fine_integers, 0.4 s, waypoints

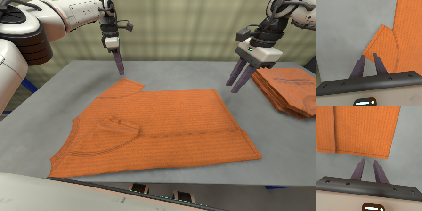R 551 -250 896, -1 0 -100, 98 19 -1, 34. L 641 291 875, 0 0 -100, -93 -36 0, 33. Base. Head 9 49. Camera 147 12 1184, 65 10 -75, 15 -99 0
55138,-24958,89645,-19903,-24215,19,3402,64084,29056,87488,-25921,17685,-52,3327,0,0,0,1504,8502

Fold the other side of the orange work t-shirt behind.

60513,-22874,84914,-19935,-24263,-41,3402,64328,29200,84443,-25925,17684,-52,3327,18,-1,-1,1498,8501
